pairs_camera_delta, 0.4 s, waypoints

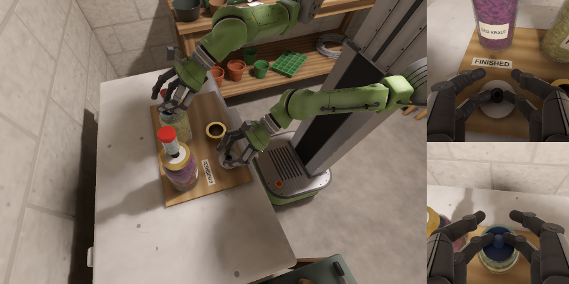R -140 -107 534, -70 62 34, -43 -76 49, 34, tips 18 -25 147, 18 25 147, -18 14 144, -18 -13 143. L 42 44 606, -73 58 37, -37 -78 50, 36, tips 18 26 147, 18 -26 147, -18 -16 145, -18 15 145. Base. Camera 586, -3 -53 -85

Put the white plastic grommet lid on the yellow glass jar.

R: position x=+0 y=+0 z=+0 rotation rx=-0.1 ry=-0.1 rz=+0.1 grip=-17 thumb thumb_x=+0 thumb_y=+9 thumb_z=-2 index index_x=+0 index_y=-13 index_z=-3 middle middle_x=+0 middle_y=-5 middle_z=+0 ring ring_x=+0 ring_y=+4 ring_z=+0 | L: position x=+1 y=-2 z=-2 grip=+1 index index_x=+0 index_y=+0 index_z=+0 middle middle_x=+0 middle_y=+17 middle_z=-7 ring ring_x=+0 ring_y=-16 ring_z=-7 | base forward=+0 left=+0 turn_left=+0.0
